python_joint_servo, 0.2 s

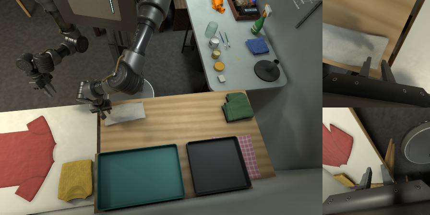R joints -4 -7 16 120 58 -107 -162, 376 -315 911, 34 25 -91, -94 4 -34, 26. L joints 73 -7 -123 78 -59 -11 19, 425 7 857, 1 5 -100, 37 -93 -4, 29. Torso joints 914. Base. Camera 744 345 1831, -39 -1 -92, -15 99 5
right.servo_j([-0.069, -0.122, 0.272, 2.099, 1.010, -1.860, -2.829])
right.gripper.move(0.026)
left.servo_j([1.269, -0.124, -2.150, 1.358, -1.031, -0.193, 0.330])
left.gripper.move(0.029)
torso.move(0.914)
base.move(0.000, 0.000, 0.000)

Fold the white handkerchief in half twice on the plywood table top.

right.servo_j([-0.069, -0.122, 0.271, 2.100, 1.010, -1.860, -2.828])
left.servo_j([1.249, -0.148, -2.155, 1.280, -1.022, -0.152, 0.290])
